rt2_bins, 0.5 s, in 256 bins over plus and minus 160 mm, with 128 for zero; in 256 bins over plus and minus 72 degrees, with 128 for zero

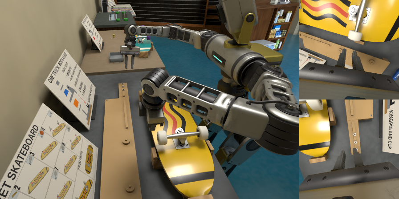R 467 -371 171, 12 23 -96, 98 9 15, 24. L 428 208 206, 0 -30 -95, 0 95 -30, 19. Base. Camera 511 703 645, -13 -82 -56, -99 16 -1

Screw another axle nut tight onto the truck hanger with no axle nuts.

0 132 122 112 147 157 45 199 128 128 128 128 128 128 211 128 128 128
